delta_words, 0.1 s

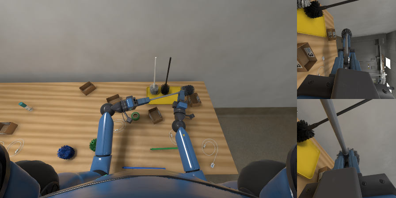R 213 616 474, 21 -7 98, 19 -98 -11, 15. L -9 580 394, 92 14 37, 25 -93 -27, 20. Base. Head 0 55. Camera 1641, 0 82 57, 100 0 0

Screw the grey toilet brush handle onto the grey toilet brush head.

R right 0 close 14 L right 0 tipnear 26 ccw 4 tipright 10 B500500500 E499500
